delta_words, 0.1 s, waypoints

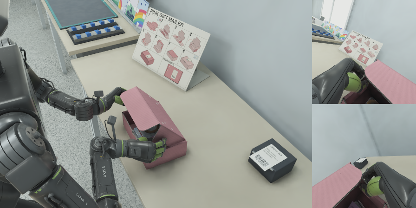R 13 805 711, 62 40 67, 77 -19 -61, 1, tips 15 39 124, 22 58 126, 4 53 125, -12 51 121, -28 50 110. L -91 801 927, 90 42 7, -2 19 -98, 4, tips 14 -37 124, 22 -59 128, 4 -53 125, -13 -49 121, -28 -49 109. Base. Camera 1733, 0 66 75, 100 1 0

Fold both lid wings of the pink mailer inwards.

R left 1 down 4 away 3 ccw 1 tipleft 1 close 1t498508497i499489496m500496498r500499500l500500500 L left 17 up 8 near 2 cw 1 tipleft 1 open 60t500534500i499467497m500467500r500464501l499465500 B501500500
